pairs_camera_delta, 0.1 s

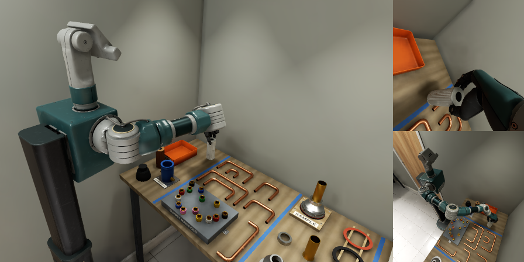R 86 51 1404, 24 90 37, 30 -43 85, 42, tips 15 16 124, 24 72 125, 6 72 125, -10 40 59, -21 40 53. Base. Camera 1711, 5 -88 -47

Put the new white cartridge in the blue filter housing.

position x=-19 y=-29 z=-31 rotation rx=-0.4 ry=-2.4 rz=-1.1 grip=-15 thumb thumb_x=+3 thumb_y=+38 thumb_z=-12 index index_x=-2 index_y=-19 index_z=-5 middle middle_x=+0 middle_y=-20 middle_z=-7 ring ring_x=+0 ring_y=+1 ring_z=-1 little little_x=+0 little_y=+1 little_z=-1 | base forward=+0 left=+0 turn_left=+0.0
